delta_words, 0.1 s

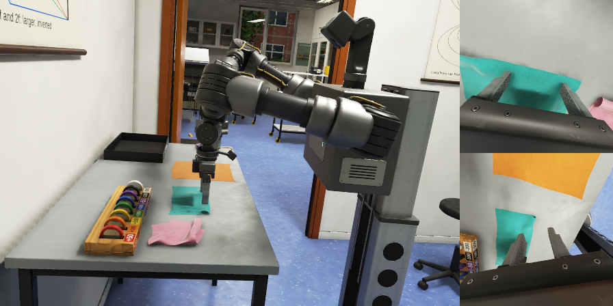R -43 332 1282, 0 100 -1, 85 1 53, 44. L -46 433 1133, 0 100 0, 12 0 -99, 95. Base. Camera 464, 2 25 97, 100 -9 0

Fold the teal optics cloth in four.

R right 0 L down 8 tipaway 0
